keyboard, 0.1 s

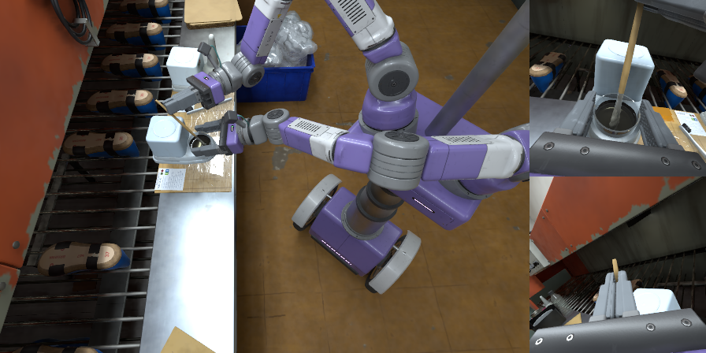R -219 556 485, -80 -4 -60, -58 31 75, 5. L -172 678 473, -95 31 2, 2 0 100, 63. Camera 838, 1 88 47, 100 -1 0

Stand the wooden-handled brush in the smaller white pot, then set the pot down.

R> a1 f4 w1 l1 x5 L> x10
